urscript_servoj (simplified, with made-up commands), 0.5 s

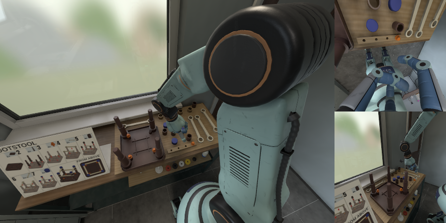R joints -15 15 124 -21 55 150, 321 18 191, -21 -34 -92, -46 -80 39, 40, tips 0 29 103, 24 14 147, -25 14 147. Torso joints 313. Base. Camera 44 187 743, 63 -19 -75, -29 -96 0
servoj([-0.2655, 0.2691, 2.1643, -0.3609, 0.9640, 2.6199])
rq_move(182)
set_thumb([0.000, 0.029, 0.103])
set_index([0.024, 0.014, 0.147])
set_middle([-0.025, 0.014, 0.147])
set_torso([0.313])
set_base([0.000, 0.000, 0.0000])

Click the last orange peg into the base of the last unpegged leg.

servoj([-0.0635, 0.4713, 2.2170, -0.5423, 0.6897, 2.6672])
set_thumb([0.000, 0.029, 0.102])
set_middle([-0.024, 0.014, 0.147])
set_base([0.000, 0.000, -0.0001])
